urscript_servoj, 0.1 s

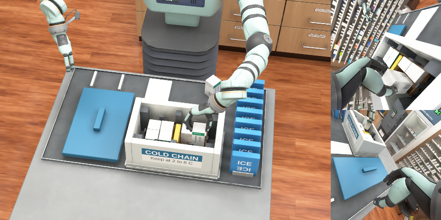R joints 49 101 -39 116 113 -59 25, 454 -346 202, 0 0 -100, 90 43 0, 48, tips 13 9 104, 18 69 105, 3 69 105. L joints 78 32 -34 46 118 -99 -43, 647 136 167, 21 0 -98, 3 100 1, 37, tips 13 -13 105, 18 -62 105, 4 -62 105. Torso joints 278. Base. Camera 1768 199 1579, -64 -10 -76, -15 99 0
servoj([0.8481, 1.7619, -0.6734, 2.0306, 1.9715, -1.0355, 0.4383]) # right
rq_move(104) # right
set_thumb([0.013, 0.009, 0.104]) # right
set_index([0.018, 0.069, 0.105]) # right
set_middle([0.003, 0.069, 0.105]) # right
servoj([1.3667, 0.5619, -0.5977, 0.8024, 2.0680, -1.7286, -0.7568]) # left
rq_move(139) # left
set_thumb([0.013, -0.013, 0.105]) # left
set_index([0.018, -0.062, 0.105]) # left
set_middle([0.004, -0.062, 0.105]) # left
set_torso([0.278])
set_base([0.000, 0.000, 0.0000])

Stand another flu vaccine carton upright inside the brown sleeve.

servoj([1.3409, 0.5717, -0.5982, 0.8432, 2.0611, -1.7159, -0.7466]) # left
rq_move(186) # left
set_thumb([0.014, -0.026, 0.103]) # left
set_index([0.018, -0.055, 0.104]) # left
set_middle([0.004, -0.057, 0.104]) # left
set_base([0.000, 0.000, -0.0001])
